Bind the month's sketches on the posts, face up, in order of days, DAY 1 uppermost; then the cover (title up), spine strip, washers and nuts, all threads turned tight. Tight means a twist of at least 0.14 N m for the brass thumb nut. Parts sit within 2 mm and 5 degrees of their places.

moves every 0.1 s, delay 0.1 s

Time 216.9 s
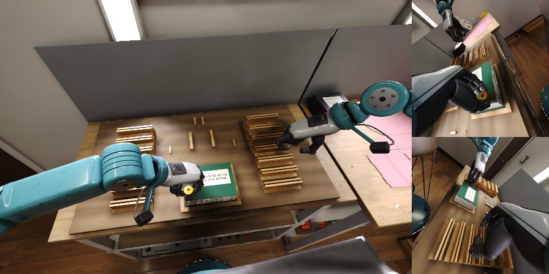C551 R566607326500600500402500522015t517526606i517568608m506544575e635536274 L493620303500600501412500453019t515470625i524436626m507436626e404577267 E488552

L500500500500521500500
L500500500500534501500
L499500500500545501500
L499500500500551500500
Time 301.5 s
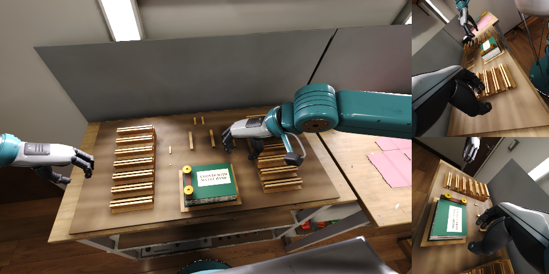C551 R532603324500600500410500545044t515517624i524576625m506577625e622549293 L422607307500600500411500454033t515477624i524429625m507430626e372543235 E488552

R525496504500490500500
R512498502
R504500501
hold
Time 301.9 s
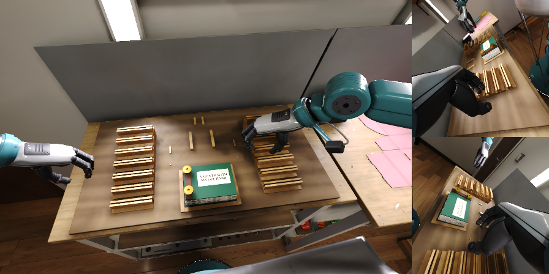C551 R543602326499600500405499530044t515517624i524576625m506577625e628544285 L422607307500600500411500454033t515477624i524429625m507430626e372543235 E488552

hold
hold
hold
hold
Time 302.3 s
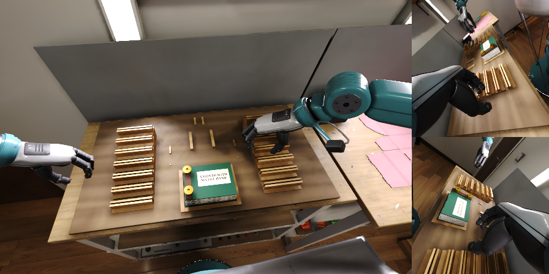C551 R543602326500600500405500530044t515517624i524576625m506577625e628544285 L422607307500600500411500454033t515477624i524429625m507430626e373543235 E488552

hold
hold
hold
hold
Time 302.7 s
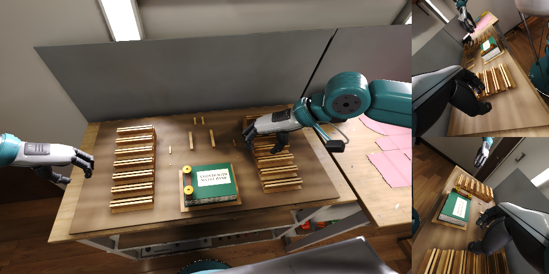C551 R543602326500600500405500530044t515517624i524576625m506577625e628544285 L422607307500600500411500454033t515477624i524429625m507430626e373543235 E488552

done
